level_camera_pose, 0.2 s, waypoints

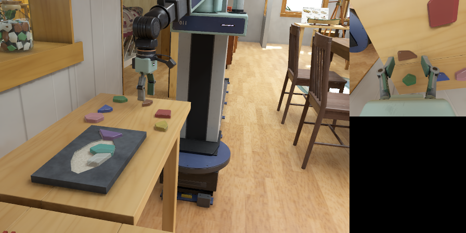R -87 321 1026, 1 100 0, -35 0 -94, 65. Camera 357, 1 36 93, 100 -4 0
R478580507501600500465500406065

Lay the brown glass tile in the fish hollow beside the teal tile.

R478582506
